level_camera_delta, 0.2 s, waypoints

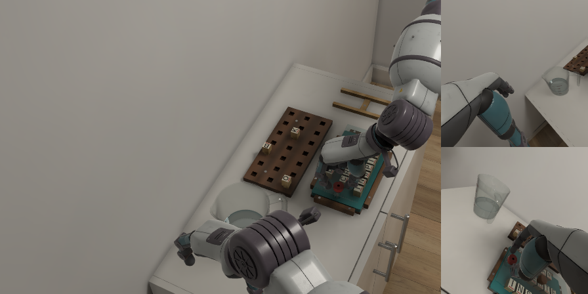R 168 1172 885, -2 100 1, -92 -2 40, 12, tips 14 36 153, 31 80 154, 9 55 87. L -77 936 527, -1 100 -1, 76 0 -65, 119, tips 22 14 152, 30 -130 154, 6 -130 154. Camera 1242, -7 75 65, 100 9 0

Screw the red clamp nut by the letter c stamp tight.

R500499500500500501488t496515499i505485498m500500500 L500499501501500499500
